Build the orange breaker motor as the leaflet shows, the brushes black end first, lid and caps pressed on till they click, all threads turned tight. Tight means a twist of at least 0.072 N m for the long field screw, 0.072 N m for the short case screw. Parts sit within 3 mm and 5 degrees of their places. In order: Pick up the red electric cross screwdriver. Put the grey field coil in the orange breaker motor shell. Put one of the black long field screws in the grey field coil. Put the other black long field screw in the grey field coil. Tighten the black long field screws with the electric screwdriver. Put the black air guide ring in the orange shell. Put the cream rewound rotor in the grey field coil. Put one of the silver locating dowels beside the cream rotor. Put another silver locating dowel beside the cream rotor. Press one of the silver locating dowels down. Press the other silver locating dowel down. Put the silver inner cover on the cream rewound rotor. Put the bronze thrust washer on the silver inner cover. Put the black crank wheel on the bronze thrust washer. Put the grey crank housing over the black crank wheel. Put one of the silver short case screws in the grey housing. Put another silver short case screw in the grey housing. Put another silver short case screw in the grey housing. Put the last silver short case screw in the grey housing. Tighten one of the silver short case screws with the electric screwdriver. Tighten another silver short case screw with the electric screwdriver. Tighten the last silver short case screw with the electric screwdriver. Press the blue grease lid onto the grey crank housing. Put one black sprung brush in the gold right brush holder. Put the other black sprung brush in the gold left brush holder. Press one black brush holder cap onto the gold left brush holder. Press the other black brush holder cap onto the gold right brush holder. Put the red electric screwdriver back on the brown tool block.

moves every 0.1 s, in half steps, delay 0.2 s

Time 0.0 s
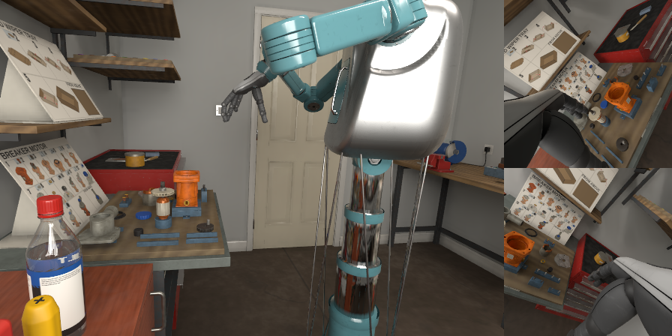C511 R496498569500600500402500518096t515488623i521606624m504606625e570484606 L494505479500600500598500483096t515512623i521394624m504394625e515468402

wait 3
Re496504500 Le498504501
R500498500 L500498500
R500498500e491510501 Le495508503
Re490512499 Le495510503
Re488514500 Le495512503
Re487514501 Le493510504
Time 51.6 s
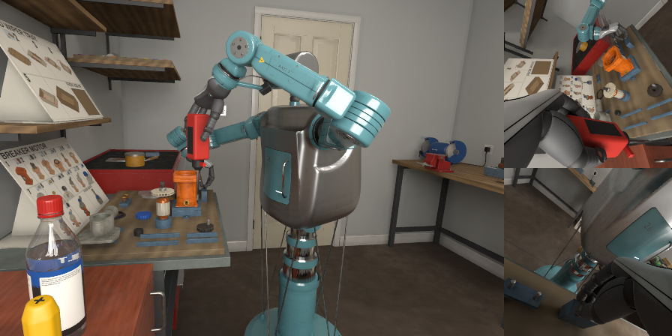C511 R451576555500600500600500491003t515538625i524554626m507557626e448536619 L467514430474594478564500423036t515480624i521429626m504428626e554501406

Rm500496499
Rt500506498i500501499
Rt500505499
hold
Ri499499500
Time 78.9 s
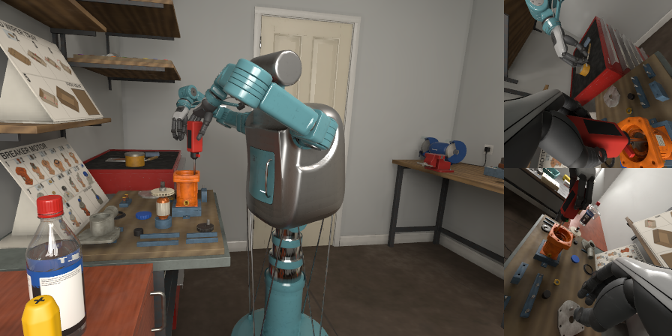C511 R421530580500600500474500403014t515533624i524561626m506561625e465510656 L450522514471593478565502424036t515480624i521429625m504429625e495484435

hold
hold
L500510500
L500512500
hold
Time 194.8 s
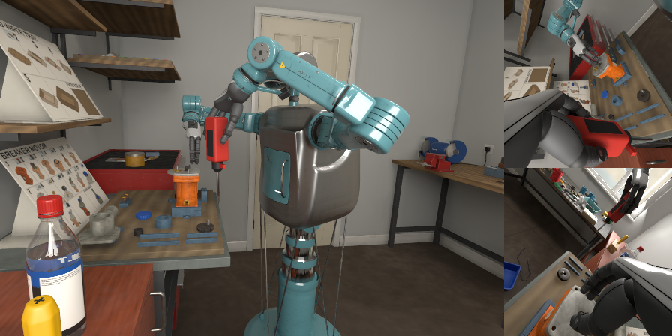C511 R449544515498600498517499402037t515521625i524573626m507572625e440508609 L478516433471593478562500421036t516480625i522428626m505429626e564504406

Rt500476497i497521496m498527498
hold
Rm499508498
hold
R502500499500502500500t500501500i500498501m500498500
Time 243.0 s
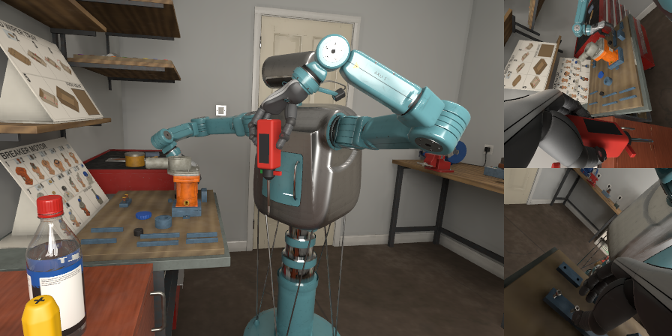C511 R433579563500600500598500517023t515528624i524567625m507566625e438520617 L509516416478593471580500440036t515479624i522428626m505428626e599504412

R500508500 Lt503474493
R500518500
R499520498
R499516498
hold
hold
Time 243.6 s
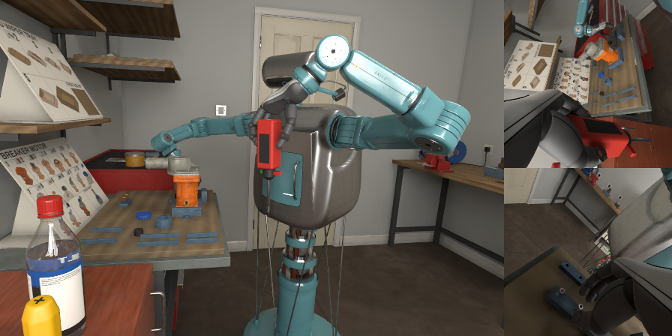C511 R433583563500600500598500517023t515528624i524567625m507566625e438521617 L509516416478593471580500440036t516479624i522428626m505428626e599504412

hold
Rt500505500i500496500m500495500
hold
Rt500505500i500496500m500495500
Rt500504500i500496500m500495500
Rt500504500i500496500m500495500
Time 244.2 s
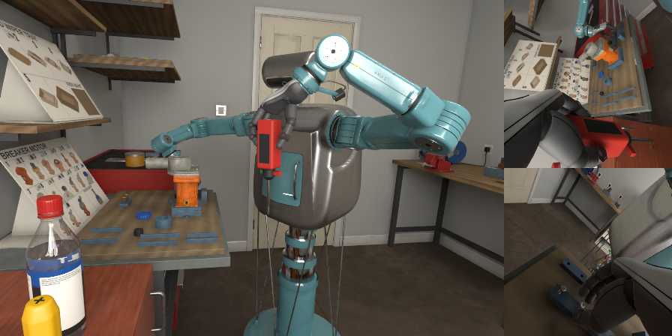C511 R433583563500600500598500517016t515532624i524563625m507562625e438521617 L509516416478593471580500440036t516479624i522428626m505428626e599504412

Ri500496500m500495500
Rt500504500i500495500m500495500
Rt500504500i500495500m500495500
Rt500504500i500495500m500495500
Rt500504500i499495500
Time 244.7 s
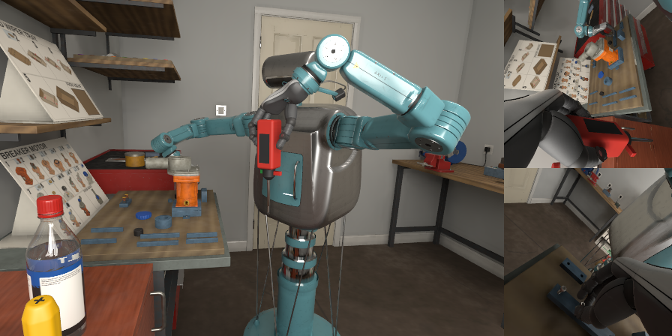C511 R433583563500600500598500517004t515537624i524558625m507555625e438521617 L509516416478593471580500440036t516479624i522428626m505428626e599504412

Rt500502499i499499499m499499499
Rt501503499
hold
Rt501504499i500498500m500498500
Rt500504499i500497500
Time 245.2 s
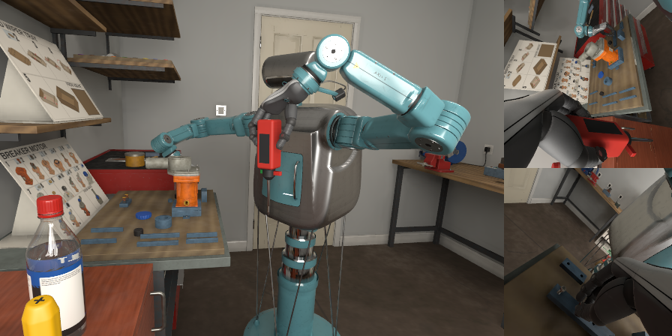C511 R433583563500600500598500517001t515538624i524556625m506552625e438521617 L509516416478593471580500440036t516479624i522428626m505428626e599504412

hold
hold
hold
R500492500
R500484500
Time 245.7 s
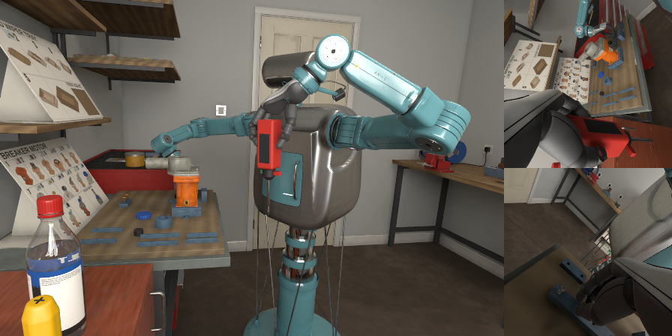C511 R433583563500600500598500517000t515539624i525555626m506551625e438521617 L509516416478593471580500440036t516479624i522428626m505428626e599504412

R500478500
R501472497500498500500
R499462479498492501500
R499450456497486499500i499497499e478490464
R496440441497482499500
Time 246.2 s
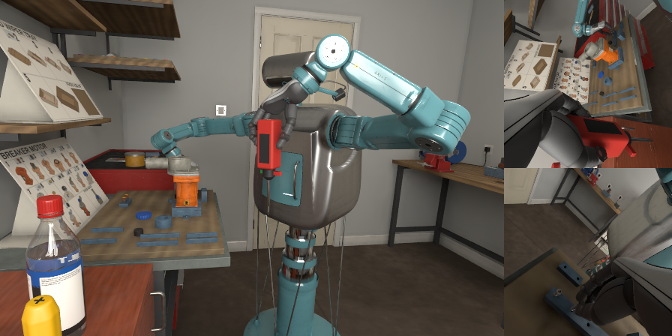C511 R433578562500600500598500519000t515539624i525555626m506551625e437520616 L509516416478593471580500440036t516479624i522428626m505428626e599504412

R497432434496480500500 Lt504474493
R496430432494480499500
R496430432494480499500
R496430429496478500500e475466426
R496430429496478500500e480444423
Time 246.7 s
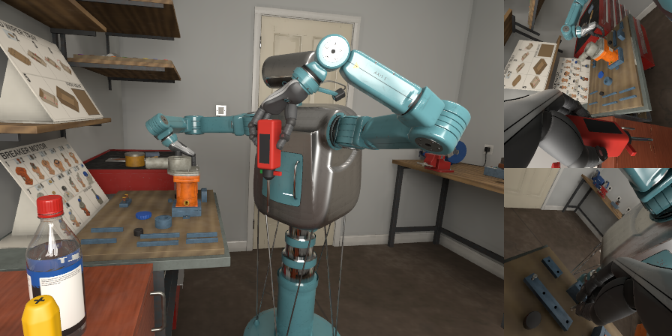C511 R432560546501600496594501535000t515539624i524555626m506551625e429517599 L509516416478593471580500440036t517479624i522428626m505428626e599504412

R497430434496480500500e488436427
R497434438496482500500e496434432 Lt501474492i498520494
R497444445496482500500e502434438
R497456453496484500500e506440449
R499486468496490500500e506464468 Le499498498
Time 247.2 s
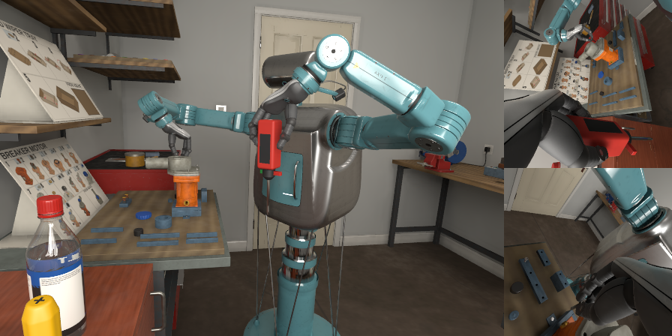C511 R431542528502600493585502552000t515539624i524555626m506551625e427501580 L509516416478593471580500440036t518479624i521428626m505429626e599504412

R499516484e504484483
R500520496e500498496
R499508498e501498497 Lt500474493i500519495
hold
hold
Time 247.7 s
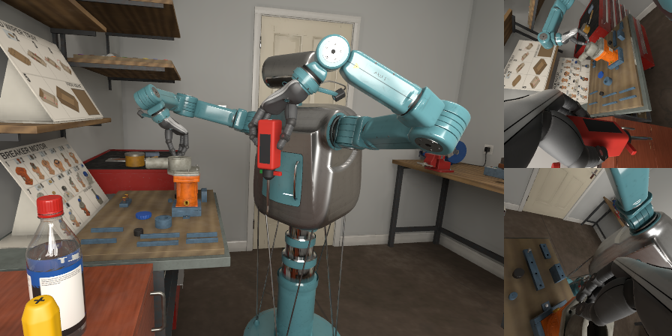C511 R431541522502600491582503557000t515539624i524555626m506551625e428496576 L509516416478593471580500440036t518479624i520428626m505429626e599504412

R502504496
R503510493
R503512493
R502512496
hold
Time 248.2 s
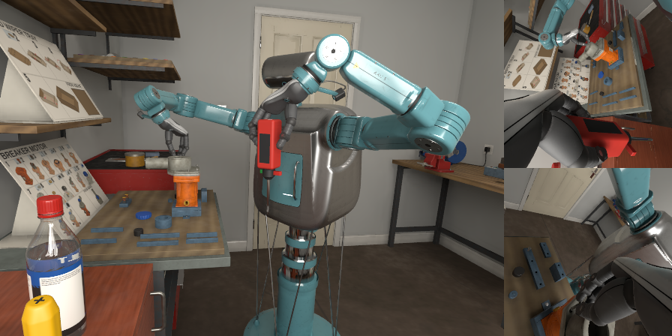C511 R431542521502600490582504557000t515539624i524555626m506551625e428496575 L509516416478593471580500440036t517479624i521428626m505429626e598505412

R499506498
R499506498
hold
R501504497
R501498497
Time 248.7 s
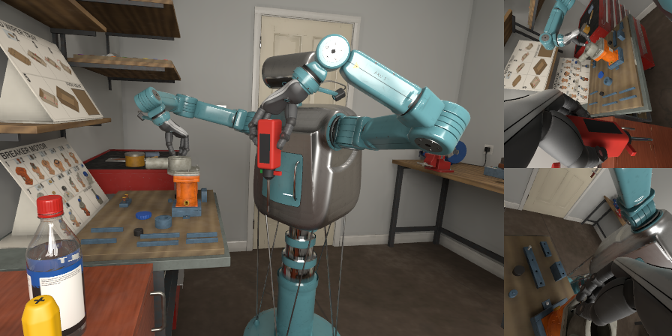C511 R432543521502600490582504557000t515539624i524555626m506551625e428497576 L509516416478593471580500440036t517479624i521428626m505429626e599505412

R501494497
R502500499
R502506499 Lt500474493
hold
hold
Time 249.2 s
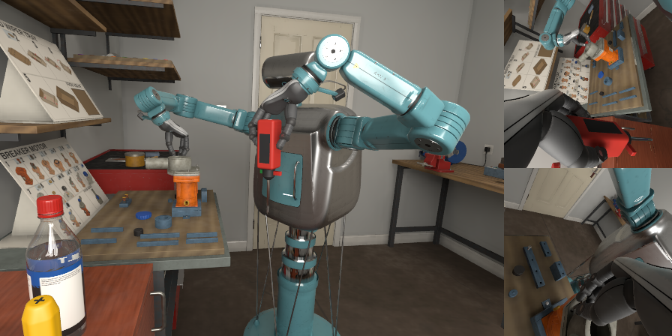C511 R432543521502600490582504557000t515539624i524555626m506552626e427497575 L509516416478593471580500440036t517479624i521428626m505429626e599505412

hold
R502498499
R500496500
R499496498
R497498499
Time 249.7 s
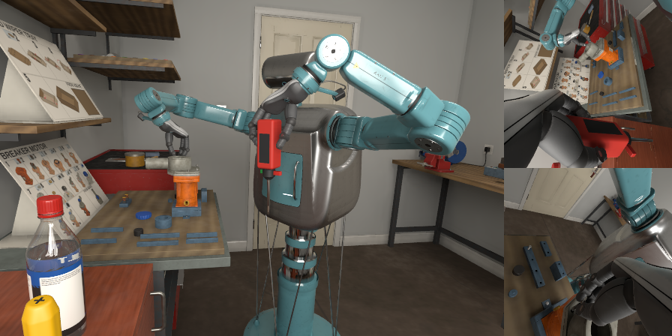C511 R432543521502600490582504557000t515539624i524555626m506552626e428497576 L509516416478593471580500440036t515480624i521428626m505428626e599505412

R497502499
R499506498
hold
hold
hold
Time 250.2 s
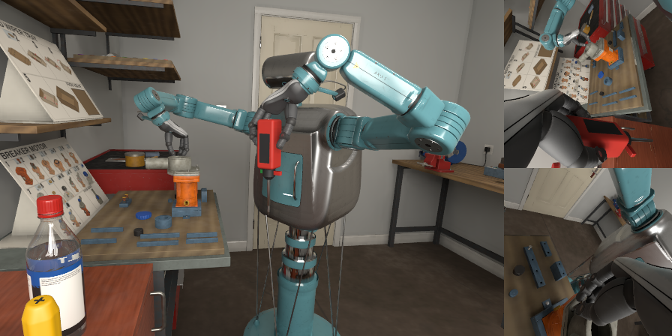C511 R431543521502600490582504557000t515540624i524555626m506552626e427497575 L509516416478593471580500440036t515480624i521428626m505428626e599505412

R500498500
R502494499
R501498497
R501506497
hold
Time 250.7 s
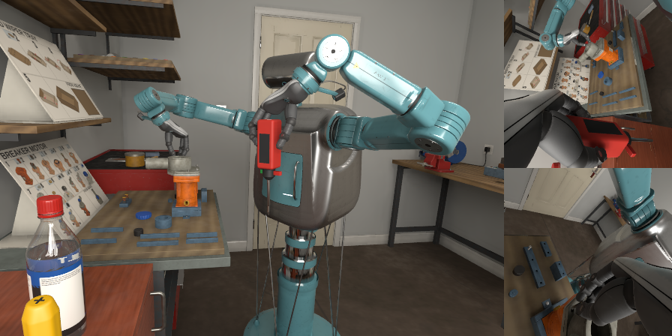C511 R432543521502600490582504557000t515540624i524555626m506552626e427497575 L509516416478593471580500440036t515480624i521428626m505428626e599505412

hold
hold
R501498497
R501494497
R500496500
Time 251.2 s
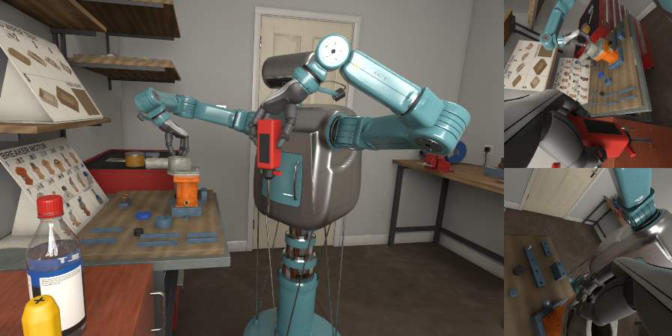C511 R432543521502600490582504557000t515540624i524555626m506552626e427497575 L509516416478593471580500440036t515480624i521428626m505428626e599505412

R501498502
R501502502
R500506500
R500506500
hold
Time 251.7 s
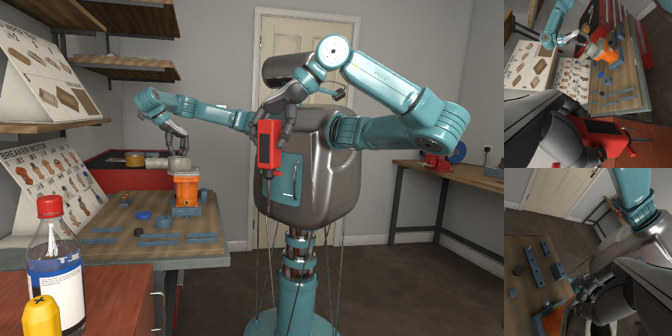C511 R432543521502600490582504557000t515540624i524555626m506552626e427497575 L509516416478593471580500440036t515480624i521428626m505428626e599505412

hold
R500498500
R500494500
R501494497
R502498496
R502502496 Lt502473493
